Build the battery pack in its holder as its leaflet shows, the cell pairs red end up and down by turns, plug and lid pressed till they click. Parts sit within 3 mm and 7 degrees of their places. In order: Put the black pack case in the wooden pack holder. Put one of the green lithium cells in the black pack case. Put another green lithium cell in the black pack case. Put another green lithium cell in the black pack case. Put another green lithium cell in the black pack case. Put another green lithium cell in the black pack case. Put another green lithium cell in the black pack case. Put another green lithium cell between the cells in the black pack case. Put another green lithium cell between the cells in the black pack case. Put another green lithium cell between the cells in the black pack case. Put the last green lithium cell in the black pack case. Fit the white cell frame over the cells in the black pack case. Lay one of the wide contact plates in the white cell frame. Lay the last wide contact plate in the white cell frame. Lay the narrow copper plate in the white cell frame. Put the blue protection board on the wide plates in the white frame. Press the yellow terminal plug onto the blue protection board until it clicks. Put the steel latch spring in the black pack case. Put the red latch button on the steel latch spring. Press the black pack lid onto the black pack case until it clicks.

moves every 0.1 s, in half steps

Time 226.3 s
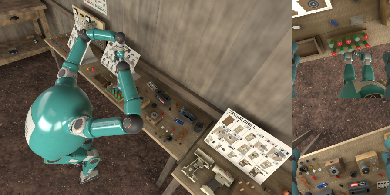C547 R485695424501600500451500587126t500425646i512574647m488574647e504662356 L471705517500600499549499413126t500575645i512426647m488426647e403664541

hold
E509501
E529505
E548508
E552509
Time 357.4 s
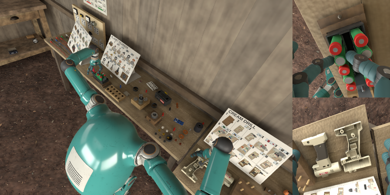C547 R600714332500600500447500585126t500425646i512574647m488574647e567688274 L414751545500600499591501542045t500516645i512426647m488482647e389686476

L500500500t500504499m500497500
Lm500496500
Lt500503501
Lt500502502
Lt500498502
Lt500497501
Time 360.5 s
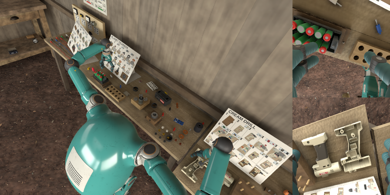C547 R600714332500600500447500585126t500425646i512574647m488574647e567688274 L442729535499600500588500453072t500545646i512456647m488456646e394688481

L566492474500548497500
L567492476500548500500
L567492476500550500500
L567492476500550500500
L566492474500548500500
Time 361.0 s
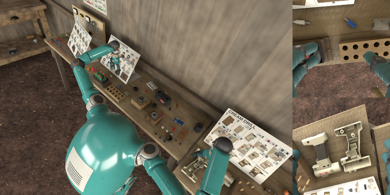C547 R600714332500600500447500585126t500425646i512574647m488574647e567688274 L461727528500600500557500418072t500545646i512456647m488456646e402690488

L567492476502548499500e538502523
L567490476500548497500
L568490473500548500500
L566494474500548500500
L567492476502548499500
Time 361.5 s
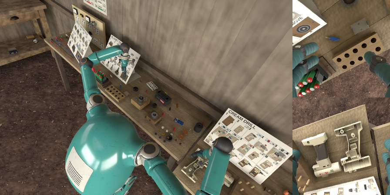C547 R600714332500600500447500585126t500425646i512574647m488574647e567688274 L480725521500600500514500401072t500545646i512456647m488456646e415692495

L567492476500548500500
L567492476500550500500
L567492476502550499500e555496513
L566492474502548499500e553482507
L566490474500548500500e554480504
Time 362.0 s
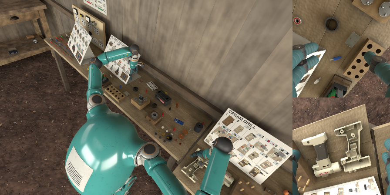C547 R600714332500600500447500585126t500425646i512574647m488574647e567688274 L498723514501600501468501405072t500545646i512456647m488456646e430691499

L566490474500548500500e558482503
L567494476500548500500e557478499
L567494476502548499500e558476496
L564492475502546499500
L557492479502540499500
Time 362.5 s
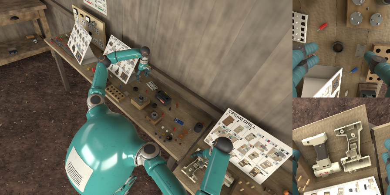C547 R600714332500600500447500585126t500425646i512574647m488574647e567688274 L517720507501600501429501430072t500545646i512456647m488456646e446686499

L545494483502532499500
L524496492500518500500
L508500497500506500500
L500500500
hold
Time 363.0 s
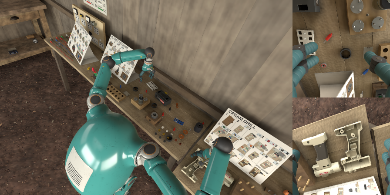C547 R600714332500600500447500585126t500425646i512574647m488574647e567688274 L523720505502600501419502442072t500545646i512456647m488456646e452686498

hold
hold
B504500500
B517501500
B533502500
B545502500
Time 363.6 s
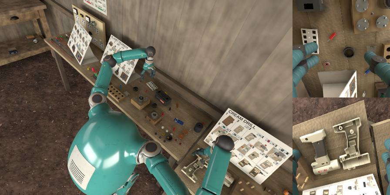C547 R604713337500600500448500585126t500425646i512574647m488574647e571688280 L527719510502600502419503442072t500545646i512456647m488456646e457686504

B549503500
B546503500
B535502500
B518501500
hold
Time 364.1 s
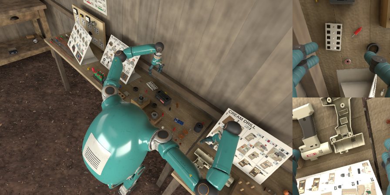C547 R619714355500600499447500585126t500425646i512574647m488574647e585688296 L542720528501600500419501441072t500545646i512456647m488456646e470686520

hold
hold
hold
hold
hold
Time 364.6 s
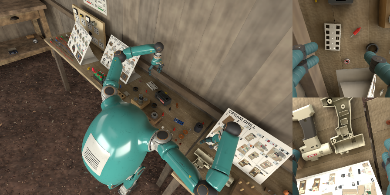C547 R618714354500600500447500585126t500425646i512574647m488574647e584688295 L541720527502600501419502441072t500545646i512456647m488456646e470686519

hold
L503524500t500505500i500495500m500495500
L510552503
L514576505
L514590505500502500500m500498500
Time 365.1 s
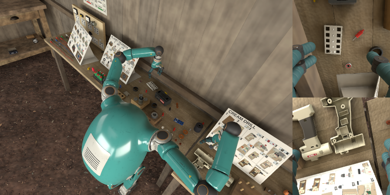C547 R618714354500600500447500585126t500425646i512574647m488574647e584688295 L542730527501600501419502441081t500550646i512452647m488452646e470690521

L514596505
L515592503
L512574503
L508550501
L503524500
